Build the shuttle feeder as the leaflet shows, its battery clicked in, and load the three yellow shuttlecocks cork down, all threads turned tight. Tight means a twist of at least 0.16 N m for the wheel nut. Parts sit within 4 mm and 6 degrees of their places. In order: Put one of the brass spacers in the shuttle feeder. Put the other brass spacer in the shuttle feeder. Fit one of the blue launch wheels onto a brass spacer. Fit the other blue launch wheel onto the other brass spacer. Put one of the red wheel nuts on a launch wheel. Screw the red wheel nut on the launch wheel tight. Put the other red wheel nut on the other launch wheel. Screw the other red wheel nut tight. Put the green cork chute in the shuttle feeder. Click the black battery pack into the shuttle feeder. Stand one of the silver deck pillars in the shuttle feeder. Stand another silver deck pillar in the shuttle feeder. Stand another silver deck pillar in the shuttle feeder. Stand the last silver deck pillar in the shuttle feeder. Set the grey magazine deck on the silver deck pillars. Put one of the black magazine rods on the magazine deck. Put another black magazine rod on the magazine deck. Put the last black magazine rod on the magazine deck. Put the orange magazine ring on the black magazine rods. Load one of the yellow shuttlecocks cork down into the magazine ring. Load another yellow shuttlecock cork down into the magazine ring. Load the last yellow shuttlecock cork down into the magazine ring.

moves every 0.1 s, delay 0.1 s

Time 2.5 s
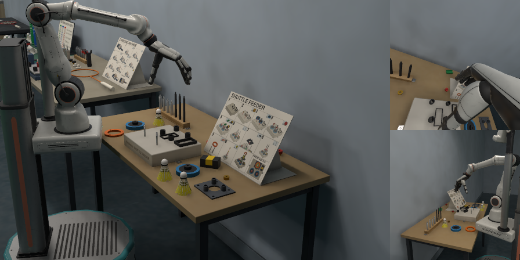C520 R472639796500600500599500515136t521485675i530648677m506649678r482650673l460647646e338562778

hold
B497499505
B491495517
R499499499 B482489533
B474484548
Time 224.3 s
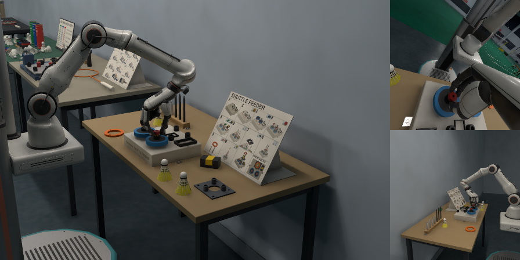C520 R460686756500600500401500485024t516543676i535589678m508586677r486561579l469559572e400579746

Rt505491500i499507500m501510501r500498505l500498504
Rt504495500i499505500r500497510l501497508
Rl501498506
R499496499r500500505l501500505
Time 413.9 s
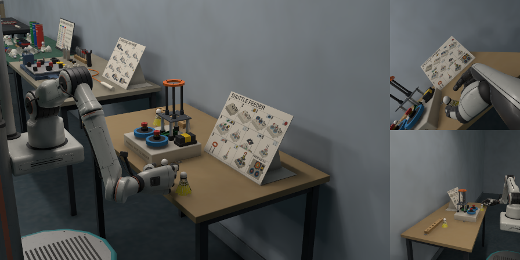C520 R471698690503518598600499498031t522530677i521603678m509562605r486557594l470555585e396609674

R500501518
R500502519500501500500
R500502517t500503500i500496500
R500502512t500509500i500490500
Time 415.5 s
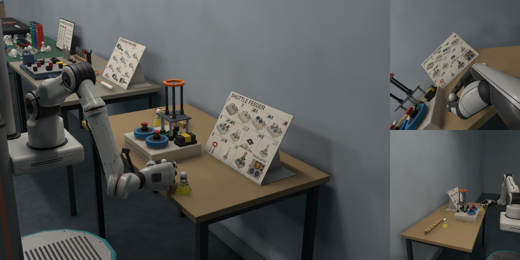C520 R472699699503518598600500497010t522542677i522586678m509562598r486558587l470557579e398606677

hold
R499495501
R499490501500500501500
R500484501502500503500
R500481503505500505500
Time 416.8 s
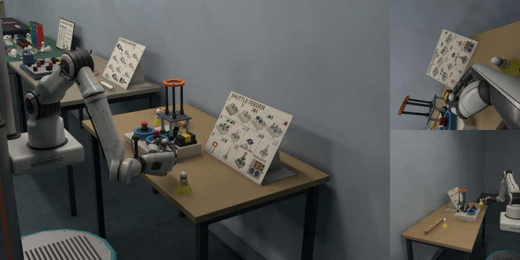C520 R472678707503486599593537503010t521542677i522586678m509562597r486558586l470557578e395594685

R500483515512499514500
R500482515512499514500
R500483516512499514500
R499483516512499514500
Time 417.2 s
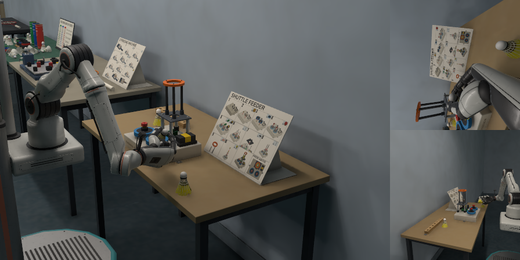C520 R472670713507469595583555512010t521542677i522586678m509562597r486558586l470557578e394590689

R499483516512499514500
R499483517511498514500
R499483517511498514500
R499483517511498515500
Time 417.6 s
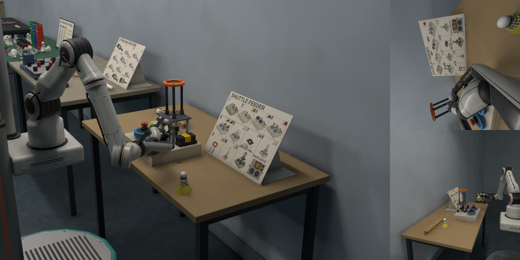C520 R473663719513457589571567523010t521542677i522586678m509562597r486558586l470557578e393586693

R499483517511498515500
R499483518510497514500
R499483518510497514500
R499483518510498515500
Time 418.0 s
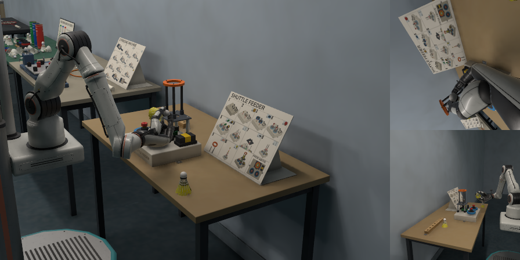C520 R473654727523445581551577538010t521542676i522585678m509562597r486558586l470557578e390579701

R499484518511498515500
R499484518510497514500
R499484519510496515500
R499484519510497515500
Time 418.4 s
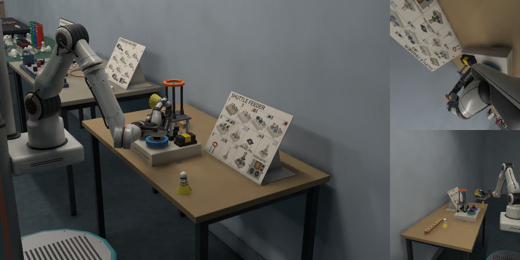C520 R473648733533440573533580550010t521543676i522585678m509562597r486558586l470557578e387576705

R498484519510497515500
R498484519509496515500
R499484519509496515500
R499484520509496515500
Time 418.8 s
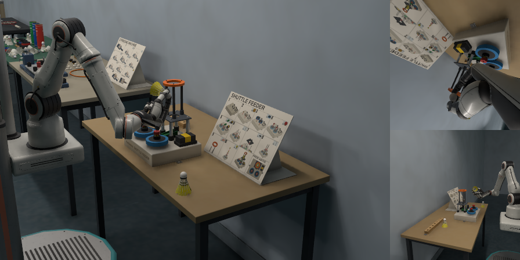C520 R474641741545439566511577563010t521543676i522585678m509562597r486558586l470557578e383571712

R499485520509496515500
R499485520509496515500
R499486520509496515500
R499486520508496515500
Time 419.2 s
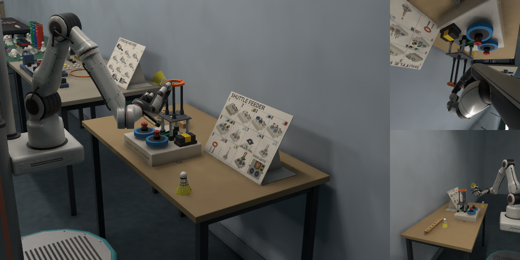C520 R474635749556443560490567573010t521543676i522585678m509562597r486558586l470557578e378567718

R499486521508495515500
R499486521508495516500
R500487521508495516500
R500487521508495515500
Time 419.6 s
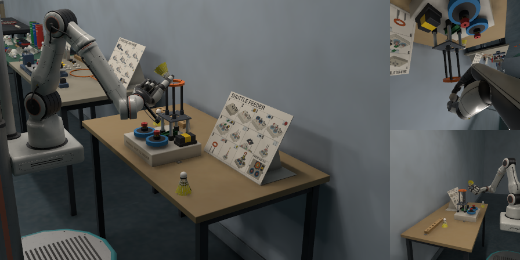C520 R475629759567452557469551580010t521543676i522585678m509562597r486558586l470557578e372564724

R500489522508495515500
R500489522508495516500
R499489522507495516500
R500490521507495516500
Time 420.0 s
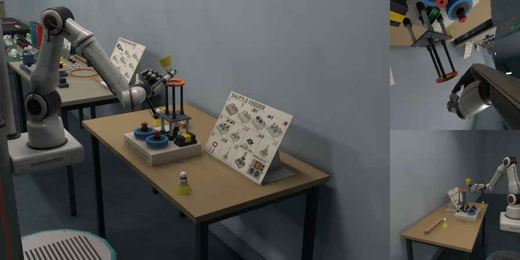C520 R475624769574463556453531583010t521543676i522585678m509562597r486558586l470557578e369562728

R500492522507494516500
R500495522507494515500
R500500520506495514500
R501506517505496512500
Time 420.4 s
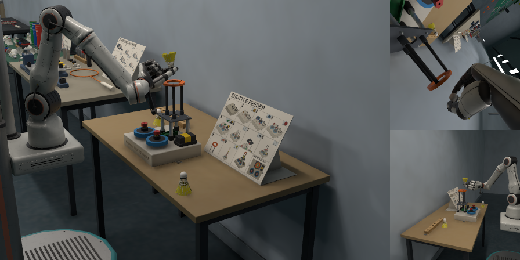C520 R476622779577475559441509580010t521543676i522585678m509562597r486558586l470557578e368562730

R500513513504497507500
R500516507502498503500
R499514503
R499509500
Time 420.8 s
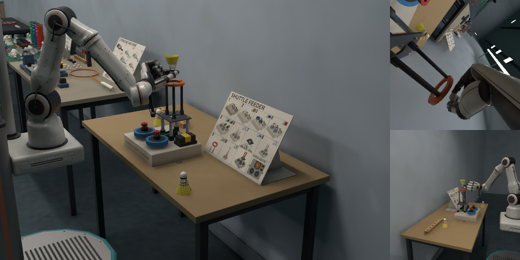C520 R476628784577481561438500578010t521543676i522585678m509562597r486558586l470557578e374564730

R499504500500500500500
hold
hold
hold
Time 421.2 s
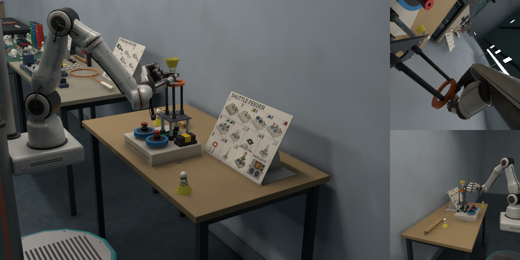C520 R476630784577481561438500578010t521543676i522585678m509562597r486558586l470557578e375564730

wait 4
R499500499
hold
hold
hold
R500500499t500502500i500499500
R501501498t500499500i500499500
R501501498i500501500
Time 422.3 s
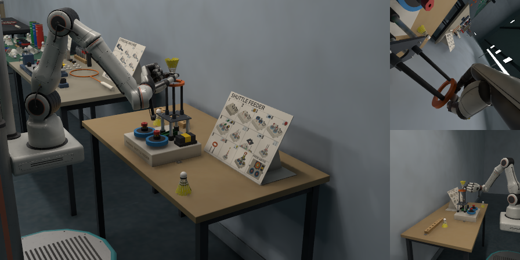C520 R476630783577481561438500578010t521542677i522586678m509562597r486558586l470557578e375564730

Rt500498500i500502500
Rt500498500i499503500
Rt500497500i499504500
Rt500492500i499511500m500500503r500500503l500500502
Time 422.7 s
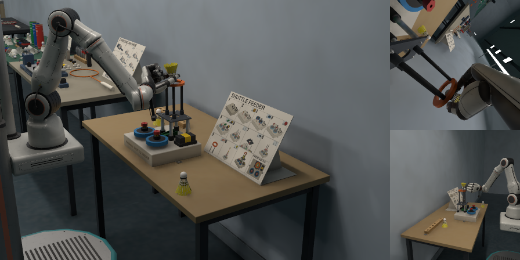C520 R476631783577481561438500578015t521539677i522588678m509562597r486558586l470557578e376565729

Rt500487500i499516500r500498504
Rt500484500i500519500m500500503r500498504l500500502
Rt500485500i500517500m499500503r500500503l500500502
Rt500491500m499500503r500500503l500500502
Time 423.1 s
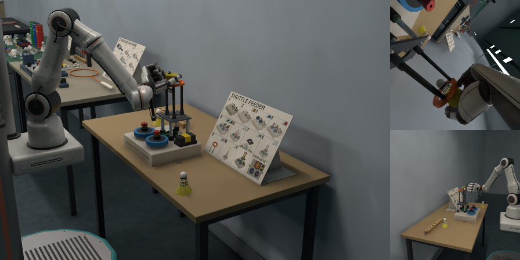C520 R476631783577481561438500578042t521523677i521609678m509562601r486556591l469557581e376565729

Rm500500504l500500502
Rm500500503r500500502l501500502
hold
Rl501499501
R498498498500499500500l500499501
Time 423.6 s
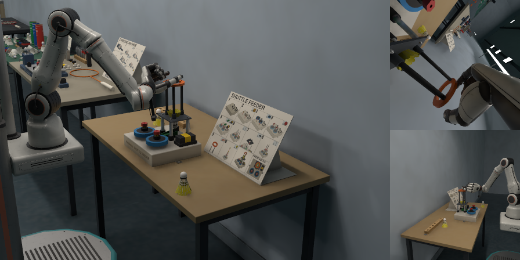C520 R476631783577481561438500578048t521518677i521614678m509562605r486557594l470556584e375565729

R496495497499498500500t500503500i500498500l500499501
R494494497498494500500t500509500i500492500
R494494498498489500500t500501500i500499500
R496497499497485499500t500504500i500496500m500500498r500501498l501500498
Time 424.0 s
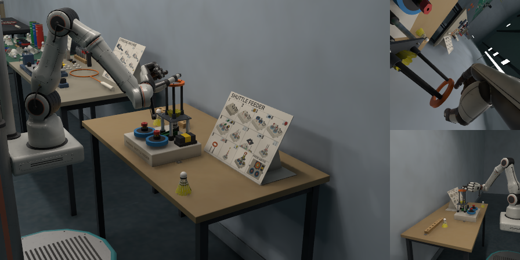C520 R474629782571482568431501572040t521524677i521609678m509562605r486557594l470555584e376565729

R498499503495483497500t500503500i500497500m500500501r499500500l501500500
R498500506494483496500i500495500m500500501
R498501508493483496500t500505500i500495500m500500501r500500501l500500501
R497502510492483496500t500503500i500498500
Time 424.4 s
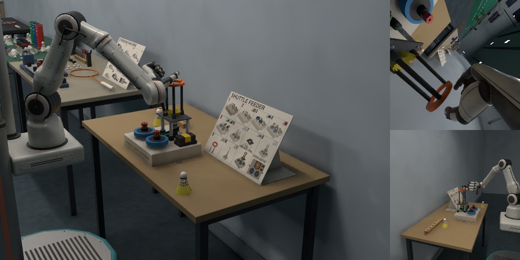C520 R472629785554485583417509556036t521526677i521606678m509562606r486557593l470555584e382567728

R497502511491484496500t500504500i500496500m500500496r500501497l500501497
R497502511490485496500t500501500i500499500m500500501r499500500l501500500
R497502511489485496500t500504499i500496499m500500499r500500499l500500499
R497502512488486495500t501500500i499500500m500500502r500500502l500500502
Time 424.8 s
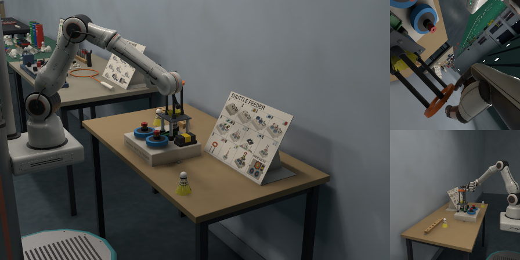C520 R469631790529498596407522529031t521530677i522603678m509562605r486557593l470555583e390571730

R496503512488487495500t500499500l500500501
R496502512487489495500
R496502511486490495500
R495502511485490495500i500499500
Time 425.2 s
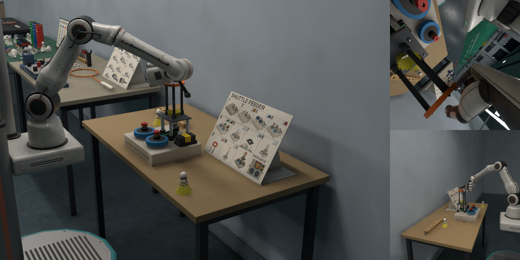C520 R467633796512515598406533507032t521530677i521604678m509562605r486557594l469555584e392572734

R495503511484491495500
R496503511484492494500
R496502511484493494500
R495502511483494494500
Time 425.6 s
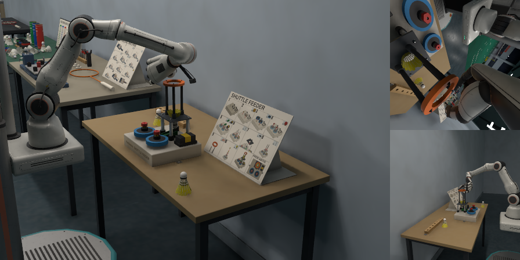C520 R465636800502538593410540486032t521530677i521603678m509562605r486557594l469555584e391572739

R494503511483496494500
R494503510483496494500
R494504510483496494500
R495504510483497494500
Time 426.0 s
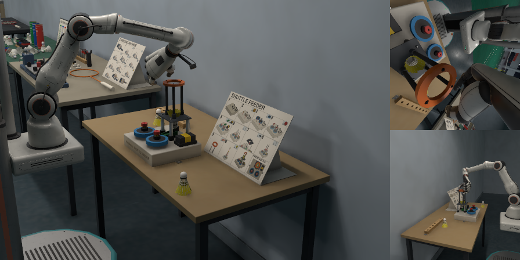C520 R463640804501560580415542469032t521530677i521603678m509562605r486557594l469555584e388570744

R495504510483498493500
R494504510483499493500
R494505510483499494500
R494507510483499493500
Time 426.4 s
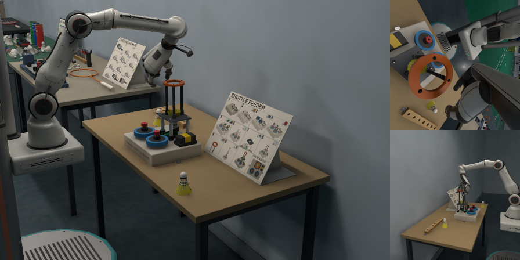C520 R461643807505576564419541458032t521530677i521603678m509562605r486557594l469555584e385569748

R494507510483499493500
R493507511483500493500
R494508510483501492500
R493509511483501492500
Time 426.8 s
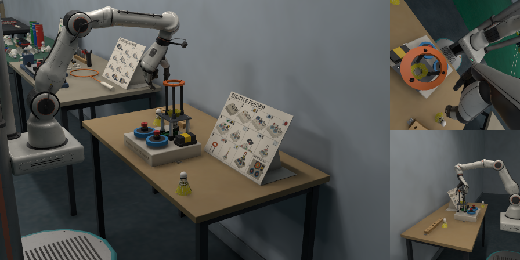C520 R459647811516590540425537446032t521530677i521603678m509562605r486557594l469555584e381570756

R493509511483500492500
R494510512483500492500
R493511512484501492500
R493512513484501492500
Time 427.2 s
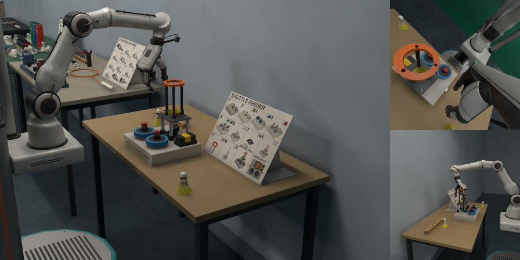C520 R457653815527595516428531437032t521530677i521603678m509562605r486557594l469555584e381572764

R493512513484501491500
R493513514484501490500
R492514515484500490500
R492515516484499490500
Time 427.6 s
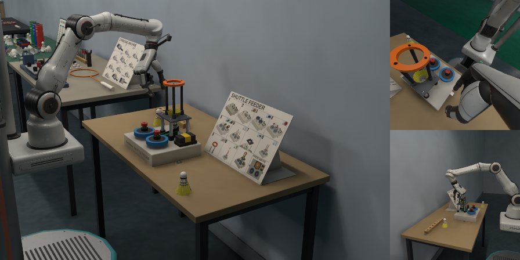C520 R455658820541591492432525431032t521530677i521603678m509562605r486557594l469555584e381577776

R492516516485499490500
R492517517485499490500
R492518519485499489500
R491520520485498489500
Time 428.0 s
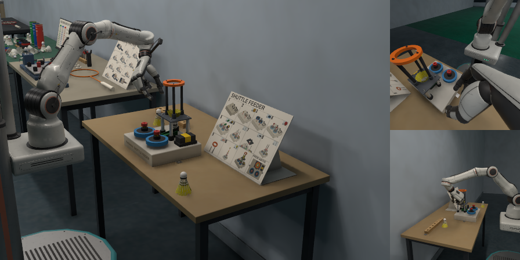C520 R452665827554579473436518425032t521530677i521603678m509562605r486557594l469555584e381587789

R491520521486497489500
R491521522486496488500
R490522524486494488500
R490524526487493488500
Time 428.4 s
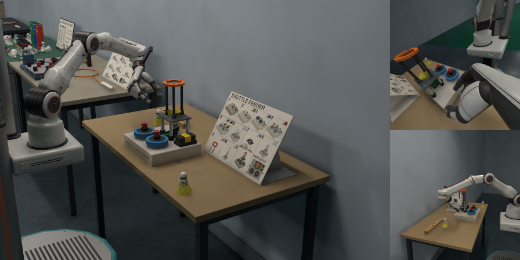C520 R450672836567564462442512419032t521530677i521603678m509562605r486557594l469555584e379597800

R490524528488493488500
R489525530489491488500
R488527532490489488500
R488527533491488489500
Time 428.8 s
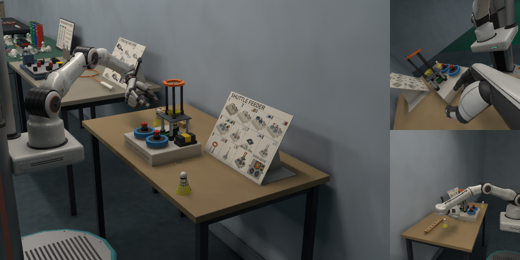C520 R446682849581544461454506412032t521530677i521603678m509562605r486557594l469555584e375617813

R489528535492486490500
R491526533494486492500
R494523529495487495500
R498516521497489497500
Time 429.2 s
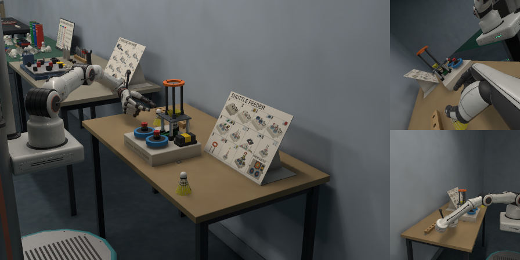C520 R441695865593527474473500404032t521530677i521603678m509562605r486557594l469555584e367643821

R501510511499493498500
R502503505500496500500
hold
hold
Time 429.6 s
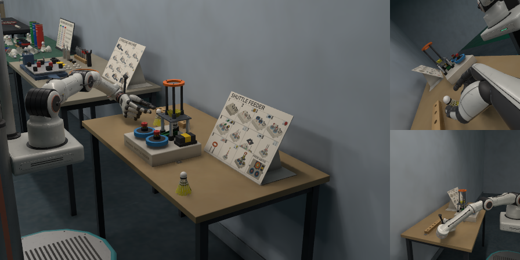C520 R442697869595526480479500402032t521530677i521603678m509562605r486557594l469555584e365646821

R500499499
hold
hold
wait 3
R500498497
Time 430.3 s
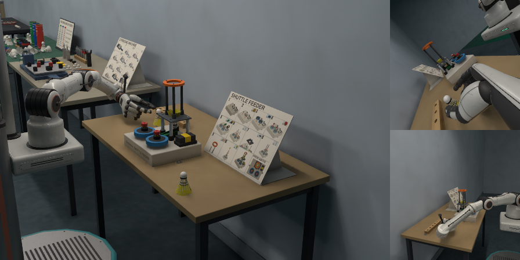C520 R442697869594526480480500402032t521530677i521603678m509562605r486557594l469555584e365646821

hold
hold
hold
R502499497
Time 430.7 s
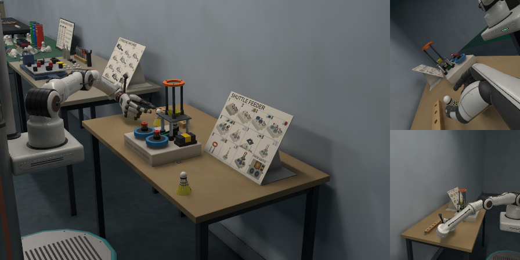C520 R442697869594526480480500402032t521530677i521603678m509562605r486557594l469555584e365645821

R506500495
R511501494
R515502494
R516502494
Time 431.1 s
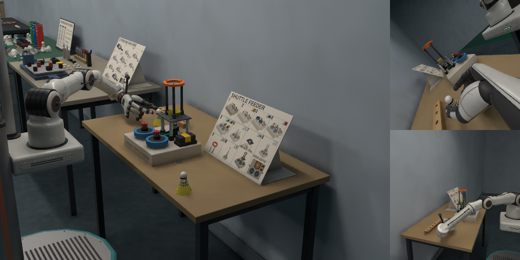C520 R446698867594526480479500402032t521530677i521603678m509562605r486557594l469555584e368645821

R516503495t500503500i500497500
R510502497t500508500i500491500
R505500498t500512500i500488500
Rt500511500i500487500
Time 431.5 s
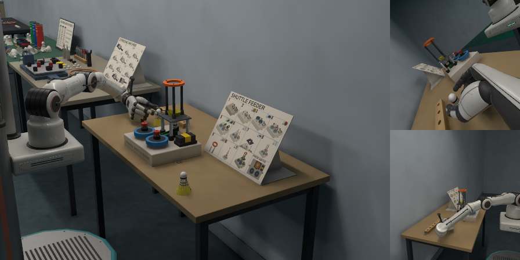C520 R451699866594526480479500402021t521537677i521596678m509562605r486557594l469555584e370647820

R501499498t500511500i501487500
Rt500510500i501494500
Rt500498500
R499499499t500501498i500495498m500500498r500500498l501500499
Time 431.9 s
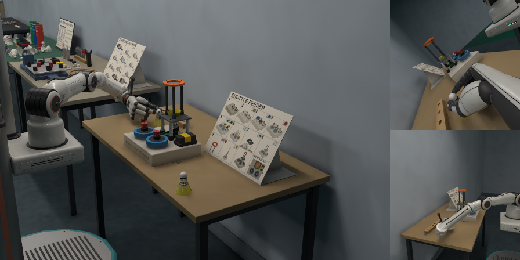C520 R452699866594526480480500402009t522545677i522588679m509562605r486557594l469555584e370647820

Rm500500496r500500496l501501497
Rt500506499i500494499m500500495r500500496l501501496
Rm500500495r500500496l500500496
Rt500505499m500500496r500501496l500500497
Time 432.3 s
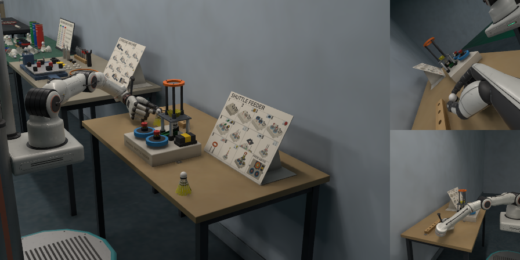C520 R452699866594526480480500402009t521543677i522586679m509562600r486557589l470556580e370647820

Rt500505499m500500497
hold
hold
R500495498
R500490498
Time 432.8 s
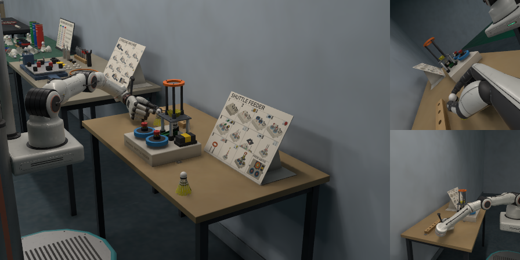C520 R452699866594526480480500402010t521543677i522585679m509562598r486558587l469556579e370646820

R500483497497499502500
R500478496494498505500
R501475494491498508500
R502476491489498510500
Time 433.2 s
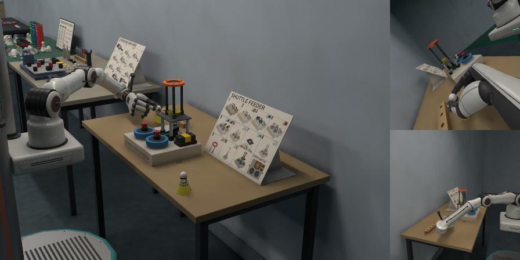C520 R452693866594528481482494402010t521543677i522585679m509562598r486558587l469556579e370639820

R504478488487497511500
R505478487486497511500
R505479486486498511500
R505480485486498511500
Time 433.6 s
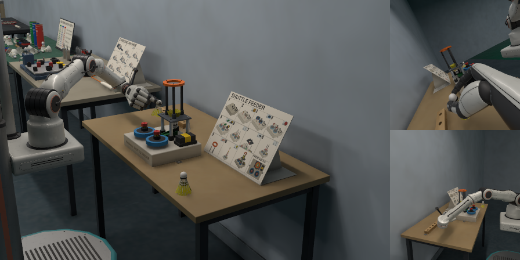C520 R453683861589541478491471405010t521543677i522585679m509562598r486558587l469556579e370623816

R505480484486498512500
R505481484486498511500
R506482484486498511500
R506483484486499511500
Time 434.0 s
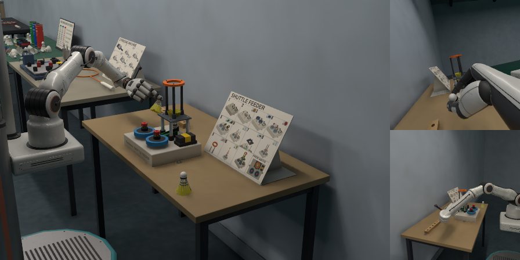C520 R455676854581551472502450413010t521543677i522585679m509562598r486558587l469556579e371612812

R506482484486499511500
R506483484486499511500
R507484483486499511500
R507484483485499512500
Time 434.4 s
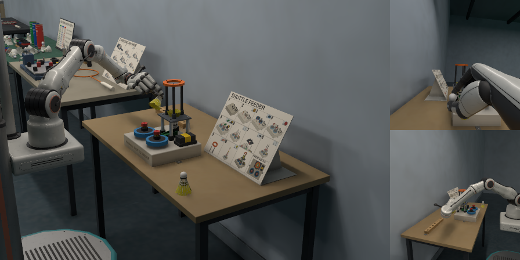C520 R458669847572558462514434426010t521543677i522585679m509562598r486558587l469556579e372605808

R506484483486499512500
R506484484486499511500
R507484484486499511500
R507485483486500511500
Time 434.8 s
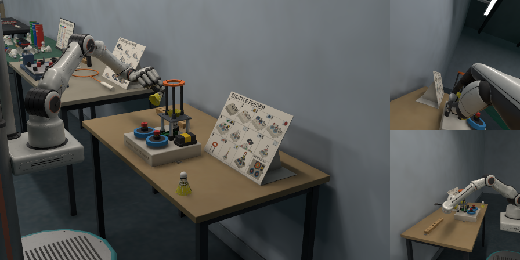C520 R460664841563561452527425440010t521543677i522585679m509562598r486558587l469556579e373600804

R506485483486500511500
R506485484486499511500
R507485484486499512500
R507486484486500512500
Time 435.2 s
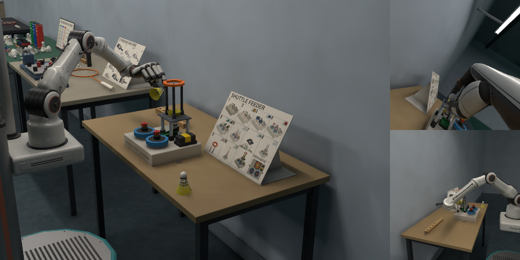C520 R463657834553559439542420458010t521543677i522585679m509562598r486558587l469556579e374595800

R506485483486500511500
R506485483486500511500
R506486483486501511500
R506487484486501511500
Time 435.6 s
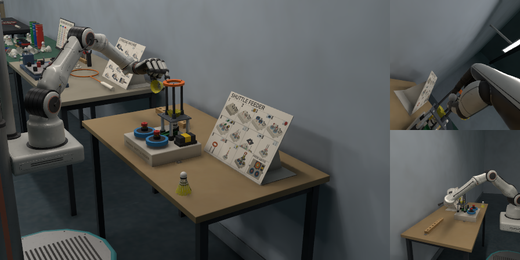C520 R465651826542554427557421475010t521543677i522585679m509562598r486558587l469556579e375591796

R507486484486500511500
R507486483486500512500
R506486483486501512500
R506486483486501511500t502505499m500500499r500501499l501501499
